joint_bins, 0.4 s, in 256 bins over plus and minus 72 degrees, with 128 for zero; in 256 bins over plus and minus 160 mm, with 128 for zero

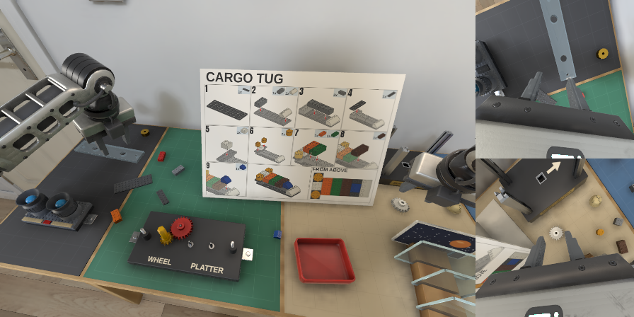R joints -25 62 21 131 -134 91 64, 335 -424 875, 31 -24 -92, -62 -78 0, 39. L joints 60 36 -55 85 -133 103 77, 543 269 886, 18 23 -96, 68 -73 -5, 48. Torso joints 391. Base. Camera 119 -8 1263, 67 -7 -74, -10 -100 0

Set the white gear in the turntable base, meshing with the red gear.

128 128 128 128 128 128 128 90 141 116 117 89 120 121 156 111 129 128 128 128
